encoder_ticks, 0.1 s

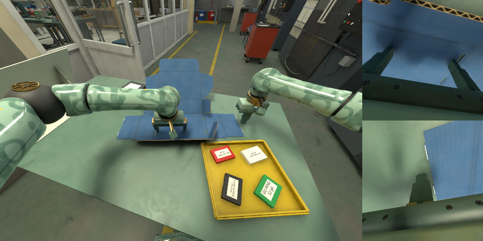R joints 94 45 -89 79 118 -104 66, 581 -301 22, 0 0 -100, -2 100 0, 0. L joints 100 19 -101 97 100 -92 109, 535 46 17, 26 0 -97, -2 100 0, 110. Torso joints 255. Base. Head 0 46. Camera 180 0 440, 70 0 -72, 0 -100 0
3121,2555,1038,2951,3393,869,2801,0,3189,2264,904,3147,3185,1007,3290,110,255,0,0,2048,2048,2572

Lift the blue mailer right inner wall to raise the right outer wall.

3109,2552,1038,2946,3379,882,2795,0,3175,2265,903,3141,3170,1020,3280,110,254,0,0,2048,2049,2571
